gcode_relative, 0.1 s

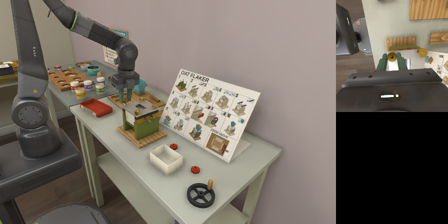R 406 -101 1036, -1 18 -98, 100 0 -1, 27. Base. Camera -20 -872 1431, 59 66 -47, 76 -65 2

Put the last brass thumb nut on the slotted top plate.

G91 G1 X0.1 Y0.1 Z-1.9 A0.0 B0.0 C0.0 S0.3
